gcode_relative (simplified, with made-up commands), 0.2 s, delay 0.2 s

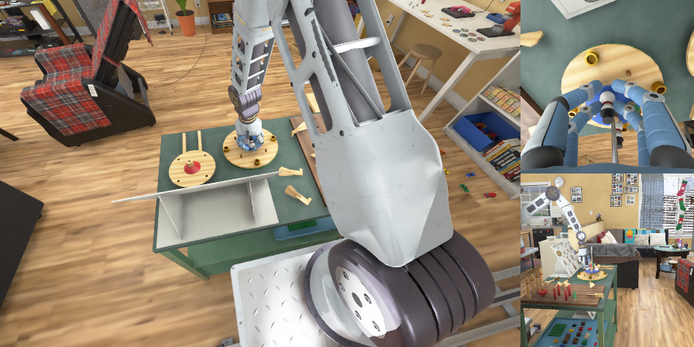R 788 86 91, 11 -5 -99, 26 97 -2, 12, tips 18 -14 146, 18 14 147, -18 15 147, -18 -15 147. Base. Camera 230 174 703, 55 -13 -82, -22 -98 0

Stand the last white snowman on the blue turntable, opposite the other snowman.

G91 G1 X-0.2 Y0.0 Z-0.8 A0.0 B0.0 C0.0 S28.8
M100 (thumb) 0.0 -2.5 0.0
M100 (index) 0.0 3.4 0.0
M100 (middle) 0.0 5.5 -0.2
M100 (ring) 0.0 -6.1 -0.2
